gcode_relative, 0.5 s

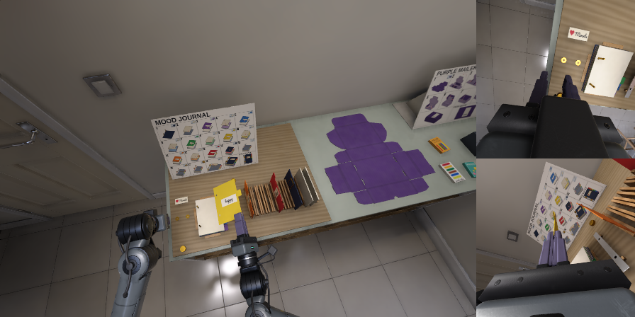R 367 -3 976, 98 21 -2, 10 -53 -84, 0. L 355 279 946, 25 5 -97, 21 -98 0, 30. Base. Head 0 62. Camera 224 0 1689, 47 0 -88, 0 -100 0

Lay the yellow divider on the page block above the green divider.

T1 G91 G1 X-18.7 Y53.3 Z-50.3 A19.6 B5.0 C0.7 S0.0
